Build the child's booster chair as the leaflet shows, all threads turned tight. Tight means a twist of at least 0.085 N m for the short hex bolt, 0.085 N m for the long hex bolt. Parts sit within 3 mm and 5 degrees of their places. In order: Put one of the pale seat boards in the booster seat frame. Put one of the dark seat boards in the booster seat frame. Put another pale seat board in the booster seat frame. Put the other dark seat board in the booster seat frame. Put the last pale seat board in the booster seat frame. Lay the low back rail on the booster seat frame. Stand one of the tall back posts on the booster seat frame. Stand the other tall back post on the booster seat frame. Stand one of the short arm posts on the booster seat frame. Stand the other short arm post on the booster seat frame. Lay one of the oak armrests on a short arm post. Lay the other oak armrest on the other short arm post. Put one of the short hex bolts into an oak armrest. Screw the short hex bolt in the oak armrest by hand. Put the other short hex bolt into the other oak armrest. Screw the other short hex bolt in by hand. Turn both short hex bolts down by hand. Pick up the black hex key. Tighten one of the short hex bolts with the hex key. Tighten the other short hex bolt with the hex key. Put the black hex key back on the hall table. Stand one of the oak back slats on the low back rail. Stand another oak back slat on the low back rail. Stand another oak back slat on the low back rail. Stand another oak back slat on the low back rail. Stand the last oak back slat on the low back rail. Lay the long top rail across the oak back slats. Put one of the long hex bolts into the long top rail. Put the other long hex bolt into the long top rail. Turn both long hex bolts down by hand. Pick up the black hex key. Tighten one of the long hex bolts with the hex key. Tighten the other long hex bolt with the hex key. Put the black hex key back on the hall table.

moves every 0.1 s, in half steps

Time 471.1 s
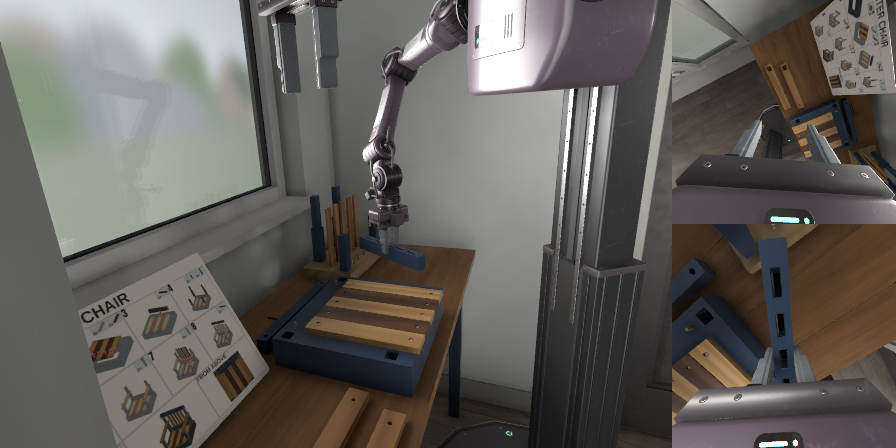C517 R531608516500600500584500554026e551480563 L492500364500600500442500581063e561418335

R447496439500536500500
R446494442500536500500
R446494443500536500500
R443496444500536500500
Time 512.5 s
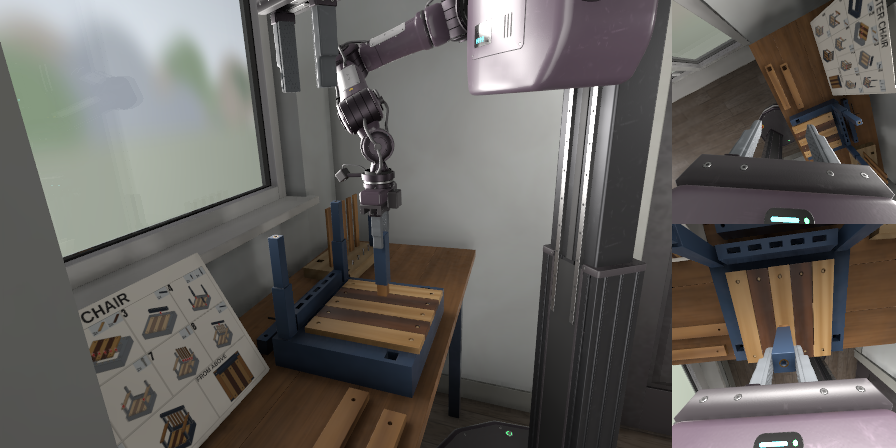C517 R520580452500600500544500590028e511480522 L492499363500600501442500581063e561418335

R500494393499498502500e475510393
R500494395
R500494395500498500500
R500498397
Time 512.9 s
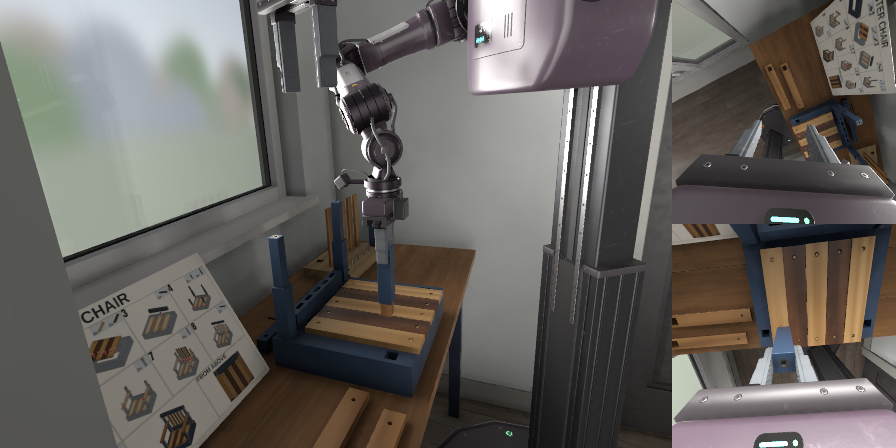C517 R519579428500600500543500590028e507482498 L492499363500600501442500581063e561418335

R500514411
R500538436
R501552463
R501550487
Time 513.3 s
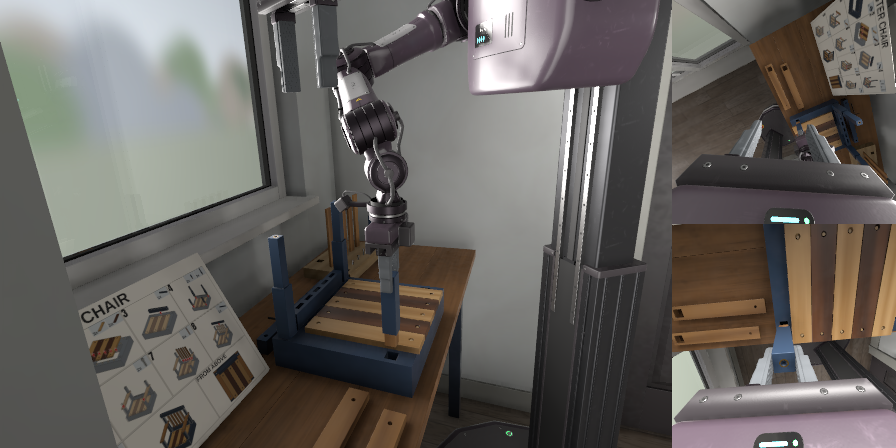C517 R519588415500600500543500590028e510487483 L492499363500600501442499581063e561418335

R500534502
R501514504
R500502502
hold
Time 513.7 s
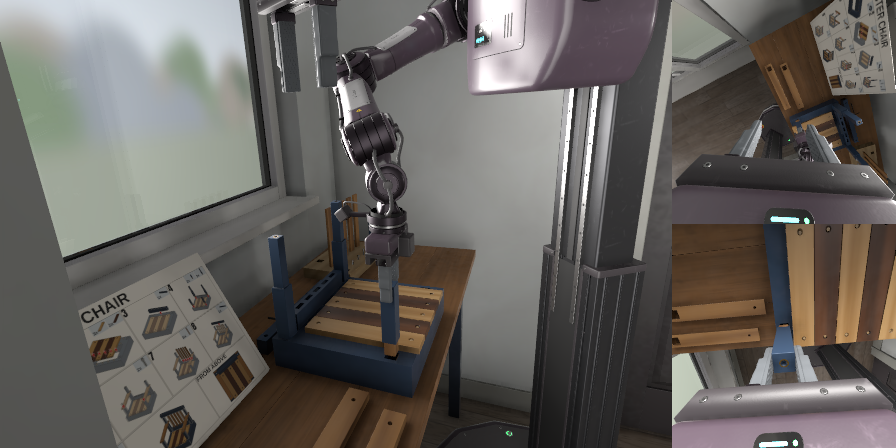C517 R519591415500600500543500590028e511490482 L492499363500600501442499581063e561418335

hold
hold
L503498503
R502498508
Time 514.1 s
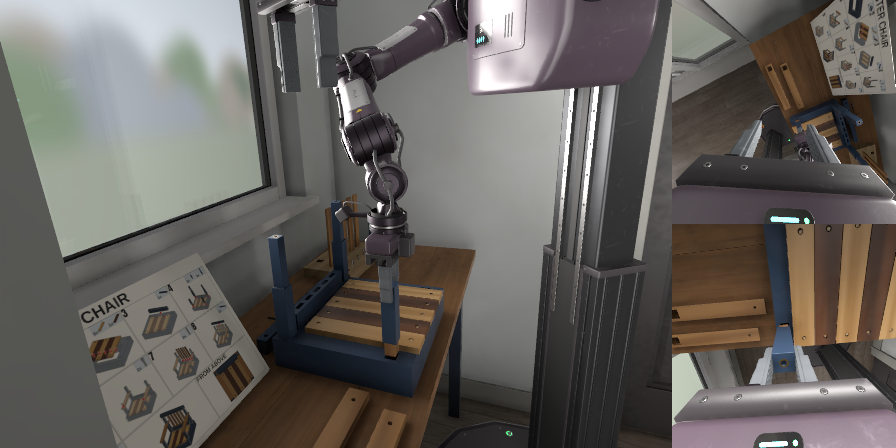C517 R519591415500600500543500590028e511490482 L492499363500600501442499581063e561418335

hold
hold
hold
hold
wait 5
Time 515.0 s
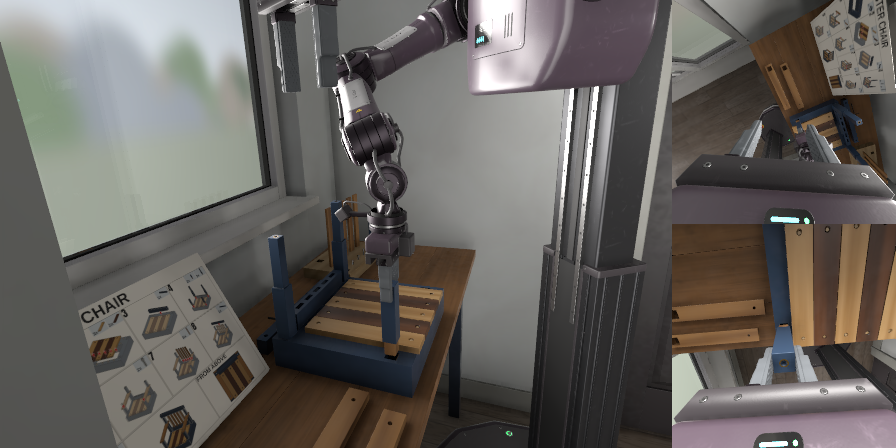C517 R519591416500600500543500590028e511490482 L492499363500600501442499581063e561418335

R500500502500498500500
R500502502
R500506502500498500500
R502508501
